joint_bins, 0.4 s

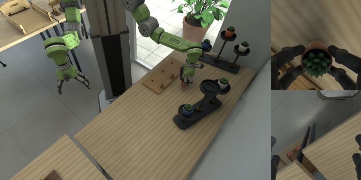R joints 9 -37 71 84 107 163 8, 387 -246 241, 0 0 -100, 0 100 0, 126, tips 18 -74 147, 18 74 147, -18 74 147, -18 -74 147. L joints 39 -23 52 63 144 112 -84, 357 417 72, 0 0 -100, 99 -17 0, 35, tips 19 26 146, 18 -25 146, -18 -23 146, -18 24 146. Torso joints 830. Base. Camera 1015 -47 930, -61 12 -79, 22 97 -2

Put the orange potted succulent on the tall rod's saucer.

128 128 128 128 128 128 128 255 128 128 128 128 128 128 128 128 128 128 128 128 119 130 166 124 96 184 105 41 128 128 128 128 128 128 128 128 128 128 128 128 128 128 128 128
